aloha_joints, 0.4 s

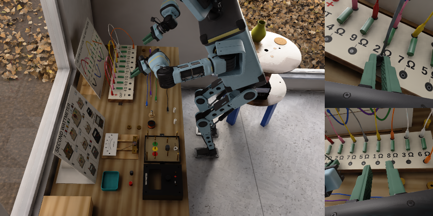R joints 126 41 -104 133 -145 75 92, 522 -112 180, 76 16 -62, 20 -98 0, 24. L joints 108 18 -105 101 -155 89 110, 593 78 54, 76 20 -61, 26 -96 1, 10. Torso joints 370. Base. Camera 458 1596 1420, -3 -67 -74, -100 0 4
[1.893, 0.316, -1.827, 1.768, -2.707, 1.561, 1.915, 0.09, 2.204, 0.715, -1.807, 2.316, -2.533, 1.317, 1.602, 0.22, 0.370, 0.000, 0.000, 0.000]

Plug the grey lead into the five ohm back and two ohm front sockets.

[1.897, 0.320, -1.817, 1.772, -2.688, 1.558, 1.903, 0.00, 2.204, 0.716, -1.807, 2.317, -2.534, 1.318, 1.603, 0.22, 0.370, 0.000, 0.000, 0.000]
